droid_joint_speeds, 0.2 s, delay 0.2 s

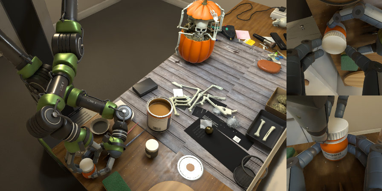R joints -25 27 49 -82 -79 -159, 607 -218 23, -10 -97 -24, -99 11 0, 44, tips 0 -31 145, 12 30 147, -12 31 146. L joints -46 51 44 -39 -99 -62, 610 -224 75, 22 -14 -96, 34 94 -6, 43, tips 0 30 145, 12 -32 147, -12 -28 146. Torso joints 519. Camera 979 -337 801, -45 50 -75, 75 66 0

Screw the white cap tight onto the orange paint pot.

[0.00, 0.00, 0.00, 0.00, 0.00, 0.00, 0.77, 0.000, 0.000, 0.000, 0.000, 0.000, 0.000, 0.000, 0.000, 0.000, 0.16, -0.38, 0.68, 0.53, 0.98, -1.89, 0.83, 0.000, -0.011, -0.006, 0.000, 0.014, -0.005, 0.000, 0.011, -0.007, 0.000]
